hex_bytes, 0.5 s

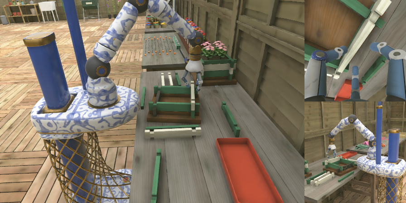R 201 513 1060, 0 100 -1, 99 0 -14, 63, tips 0 -28 146, 39 23 146, -39 23 147. Base. Camera 661, -3 49 87, 100 5 0

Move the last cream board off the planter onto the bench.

8087DD90F80681C81C8F5800800800800800800800800800800800800
